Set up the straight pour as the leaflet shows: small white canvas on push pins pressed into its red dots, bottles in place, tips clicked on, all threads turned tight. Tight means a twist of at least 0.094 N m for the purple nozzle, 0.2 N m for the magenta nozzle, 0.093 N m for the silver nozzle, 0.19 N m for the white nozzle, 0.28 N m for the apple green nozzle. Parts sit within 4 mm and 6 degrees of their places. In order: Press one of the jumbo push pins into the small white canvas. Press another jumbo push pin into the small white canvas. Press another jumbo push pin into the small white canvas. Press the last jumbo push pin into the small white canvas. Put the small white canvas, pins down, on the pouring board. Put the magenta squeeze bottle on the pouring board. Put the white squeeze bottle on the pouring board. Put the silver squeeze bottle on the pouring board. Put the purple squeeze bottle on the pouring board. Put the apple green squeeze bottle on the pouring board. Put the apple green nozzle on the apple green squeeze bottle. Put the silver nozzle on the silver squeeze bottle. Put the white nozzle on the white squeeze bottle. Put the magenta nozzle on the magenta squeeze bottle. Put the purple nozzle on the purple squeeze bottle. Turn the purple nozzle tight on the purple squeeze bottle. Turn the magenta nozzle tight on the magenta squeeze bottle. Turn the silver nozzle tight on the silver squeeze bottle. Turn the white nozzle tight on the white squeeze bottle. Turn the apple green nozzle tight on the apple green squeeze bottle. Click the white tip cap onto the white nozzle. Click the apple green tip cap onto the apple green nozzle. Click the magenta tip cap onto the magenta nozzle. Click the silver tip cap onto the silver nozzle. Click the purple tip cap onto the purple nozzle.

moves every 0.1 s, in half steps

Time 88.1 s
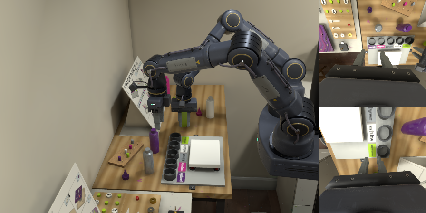C528 R515716598500600500400500508024e569608628 L488675536500600501525499597045e556595503

R499474522497510501500 L498480483
R497470544496520503532 L494480465
R492470570494532503500 L487488439
R490470592491542504500 L481498417
R488476604491548504500 L476508404
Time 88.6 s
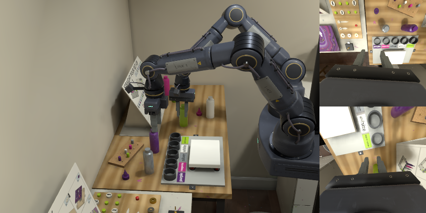C528 R513709612497600496404498529024e575605636 L485672524500600501525499597045e557595498

R486478608491550504500 L476512401
R486480612489552503500 L477512402
R486480612490552506500 L480510415
R485484614492552507500 L485506438
R484488611492550507500 L491504461
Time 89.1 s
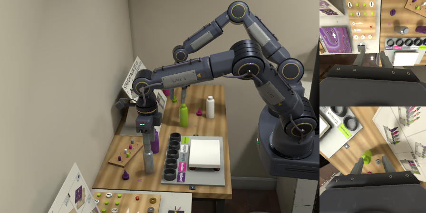C528 R508704639489599491427499568056e582605648 L479675502500600501525499597045e555598492

R484492616494552508500 L497500480
R484496616495552509500
R485498614494550511500
R485500614494550511500
R486498617496552512500
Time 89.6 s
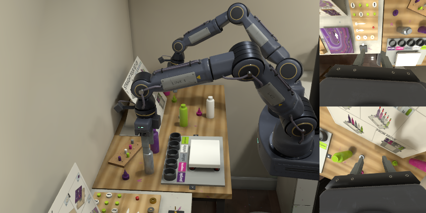C528 R504703666479597492460499592056e584609657 L478675499500600501525499597045e555599491

R485498614499552511500
R486498617499552511500
R485498619501550512500
R485496619502552513500
R486498617503552511500
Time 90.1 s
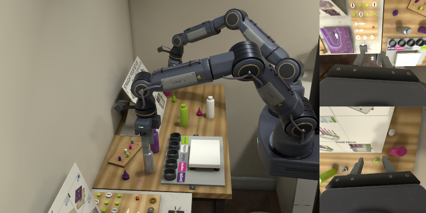C528 R499703699468595504510499600056e582617663 L478675499500600501525500597045e555599491

R487500613502550510500
R489504605502546510500 L503500499
R493512582502536510500
R495520556503526506500
R498520529503514504500
